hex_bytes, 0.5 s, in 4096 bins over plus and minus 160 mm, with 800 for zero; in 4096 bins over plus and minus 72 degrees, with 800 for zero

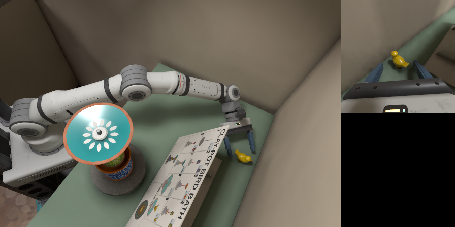R 302 824 318, 23 47 -85, -97 0 -26, 85. Base. Camera 859, 3 86 50, 100 -3 0

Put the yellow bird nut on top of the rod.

80080E90F800800800938800800800
